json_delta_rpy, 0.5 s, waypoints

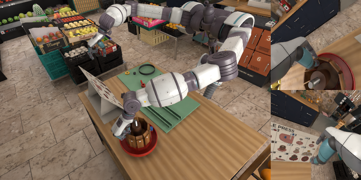R 824 -347 1203, 0 0 -100, 94 -35 0, 43, tips 21 14 154, 21 101 155, 8 54 93. L 966 214 1006, -23 1 -97, -97 -2 23, 0, tips 21 -43 154, 24 -72 154, 9 -55 78. Base. Camera 1136 698 1806, -36 -64 -68, -82 56 -10

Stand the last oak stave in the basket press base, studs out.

{"right": {"position": {"x": -0.2, "y": 0.0, "z": 0.3}, "grip": 0.62, "thumb": {"thumb_x": 0.0, "thumb_y": -25.0, "thumb_z": -2.0}, "index": {"index_x": 2.0, "index_y": 29.1, "index_z": -7.0}, "middle": {"middle_x": -2.0, "middle_y": 15.0, "middle_z": 27.0}}, "left": {"position": {"x": -1.9, "y": 0.6, "z": -2.1}, "rotation": {"roll": -0.1, "pitch": 0.8, "yaw": 0.0}, "thumb": {"thumb_x": 0.9, "thumb_y": -15.5, "thumb_z": -5.0}, "index": {"index_x": 1.7, "index_y": 12.4, "index_z": -4.1}, "middle": {"middle_x": 0.0, "middle_y": 0.0, "middle_z": -0.1}}, "base": {"forward": 0.0, "left": 0.1, "turn_left": 0.0}}
